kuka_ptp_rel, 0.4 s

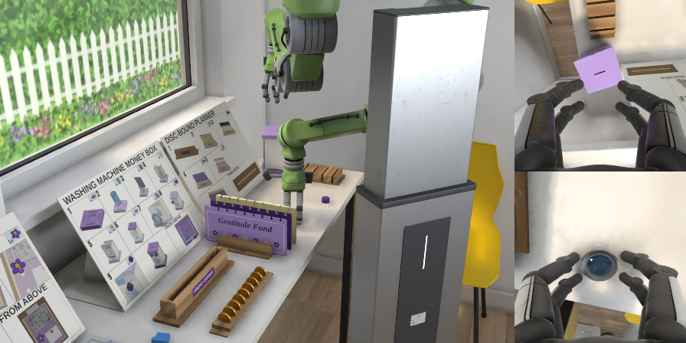R joints -69 -20 76 24 29 -96 124, 225 169 23, -1 0 -100, 89 -45 0, 57, tips 18 -36 147, 18 36 147, -18 37 147, -18 -36 147. L joints -16 40 22 56 105 165 69, 622 46 274, 0 0 -100, -62 78 0, 47, tips 18 32 147, 18 -31 147, -18 -32 147, -18 32 147. Torso joints 781. Base. Camera -1208 865 812, 86 -35 -38, -38 -92 -1

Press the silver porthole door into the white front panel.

R: PTP_REL {A1 0.01, A2 0.44, A3 -0.57, A4 -0.19, A5 -0.18, A6 0.43, A7 -0.19}
R: GRIP(42.1)
R: SET_thumb({thumb_x 0.0, thumb_y 6.0, thumb_z 0.1})
R: SET_index({index_x 0.0, index_y -5.5, index_z 0.1})
R: SET_middle({middle_x 0.0, middle_y -5.5, middle_z 0.1})
R: SET_ring({ring_x 0.0, ring_y 6.5, ring_z 0.1})
L: GRIP(47.2)
